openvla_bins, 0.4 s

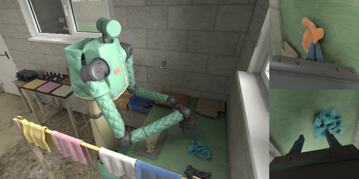R 440 358 1348, 27 86 42, 88 -4 -48, 66. L 486 264 1634, 64 75 17, -66 42 62, 3. Base. Camera 1974, -6 -85 -53

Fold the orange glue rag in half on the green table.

128 128 128 128 128 128 154 113 134 140 125 131 123 8 128 128 128
